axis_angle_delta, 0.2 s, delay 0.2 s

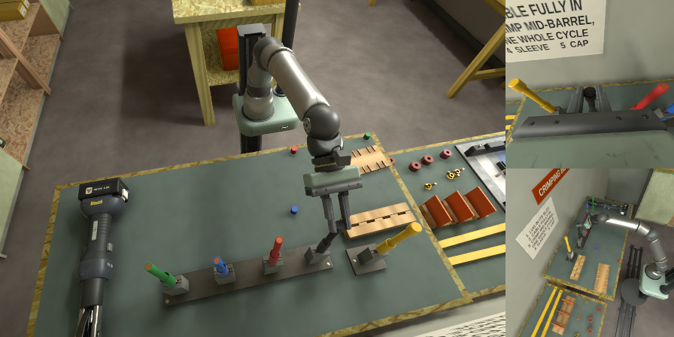R 808 -5 1392, 85 0 -52, 0 -100 0, 22. Base. Camera 958 -235 1938, -51 12 -85, 21 98 1

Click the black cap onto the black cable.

position: 0.3 0.0 0.7; rotation: 0.04 1.00 0.03 0.8; gripper: 1.6
base: 0.0 0.0 0.0
